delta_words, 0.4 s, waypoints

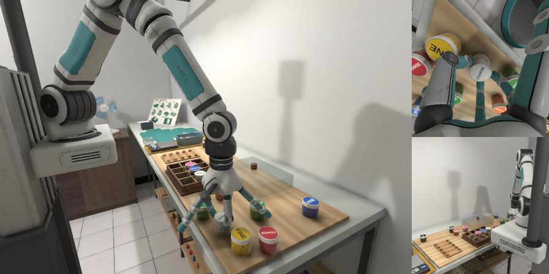R 31 346 462, 0 100 0, -19 0 98, 43, tips 0 -31 147, 113 -37 129, 17 24 147, -17 23 148, -112 -37 130. Base. Camera 1264, -1 25 97, 100 4 0

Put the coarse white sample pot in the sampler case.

R right 1 up 4 close 17t500512495i493502506m495493496r507491495l508503507 B501500500
